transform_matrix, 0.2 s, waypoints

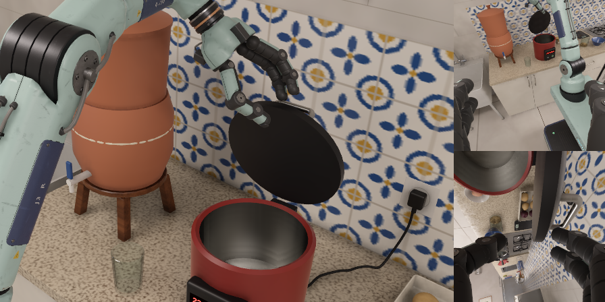R 10 -852 483, -63 -29 -72, 9 -95 30, 64, tips 0 -45 177, 15 41 178, -15 44 178. L 394 96 619, -20 -85 -48, -96 26 -6, 152, tips 0 92 177, 15 -91 178, -15 -91 178. Camera -487 -26 901, 51 -71 -48, -79 -61 6
right matrix: 0.773 0.088 -0.628 0.010 -0.125 -0.950 -0.287 -0.852 -0.622 0.301 -0.723 0.483; gripper: 0.064; thumb: 0.000 -0.045 0.177; index: 0.015 0.041 0.178; middle: -0.015 0.044 0.178
left matrix: -0.174 -0.964 -0.200 0.394 -0.452 0.259 -0.854 0.096 0.875 -0.058 -0.481 0.619; gripper: 0.152; thumb: 0.000 0.092 0.177; index: 0.015 -0.091 0.178; middle: -0.015 -0.091 0.178

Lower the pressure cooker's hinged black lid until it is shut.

right matrix: 0.774 0.087 -0.627 0.009 -0.137 -0.944 -0.301 -0.852 -0.618 0.319 -0.719 0.510; gripper: 0.065; index: 0.015 0.043 0.179; middle: -0.015 0.043 0.178
left matrix: -0.174 -0.964 -0.200 0.394 -0.452 0.259 -0.854 0.095 0.875 -0.058 -0.481 0.619
